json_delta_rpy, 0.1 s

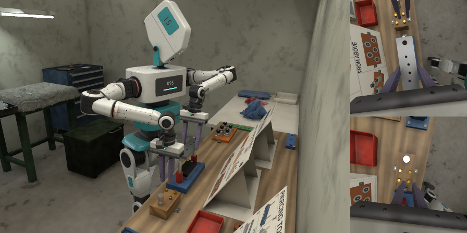R 465 -322 103, 0 0 -100, -94 -33 0, 25. L 399 -104 162, 6 -19 -98, -95 -32 0, 56. Base. Camera 1110 -936 687, -66 67 -33, 71 71 2

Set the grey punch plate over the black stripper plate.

{"left": {"position": {"x": 2.9, "y": -7.1, "z": 0.3}, "grip": 0.36}}
